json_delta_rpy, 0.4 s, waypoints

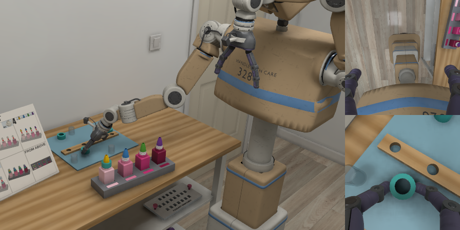R 403 -629 32, 27 -47 -84, -87 -50 0, 33, tips 0 -25 146, 0 25 146. L 283 19 549, 0 0 -100, 0 -100 0, 126, tips 0 75 146, 0 -74 147. Base. Camera 1281 675 973, -66 -61 -44, -70 71 7

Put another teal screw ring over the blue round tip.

{"right": {"position": {"x": -21.6, "y": 125.6, "z": 79.8}, "rotation": {"roll": 0.1, "pitch": 0.0, "yaw": 22.0}, "grip": 0.14, "thumb": {"thumb_x": 0.0, "thumb_y": 8.7, "thumb_z": -2.7}, "index": {"index_x": 0.0, "index_y": -12.8, "index_z": -3.8}}, "left": {"position": {"x": -0.5, "y": 0.4, "z": 0.0}}, "base": {"forward": 0.1, "left": 0.0, "turn_left": 0.0}}
